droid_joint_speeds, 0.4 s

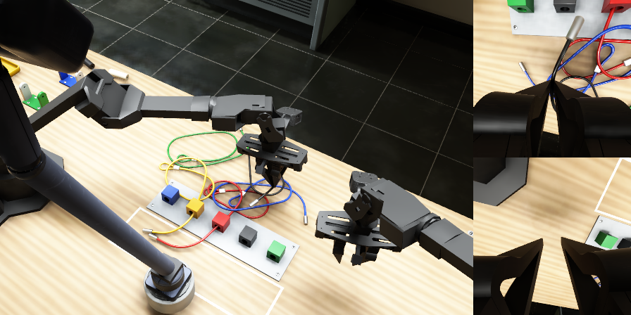R joints 57 -26 135 0 70 39, 174 -295 120, 0 1 -100, -30 95 1, 23. L joints 66 50 37 4 82 63, 293 -90 92, 2 -20 -98, 5 98 -20, 4. Camera -313 -285 893, 59 28 -75, 47 -88 3

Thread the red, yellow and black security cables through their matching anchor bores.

[0.00, 0.00, 0.00, 0.00, 0.00, 0.00, 0.65, 0.01, 0.04, 0.02, -0.01, -0.02, 0.01, 1.00]
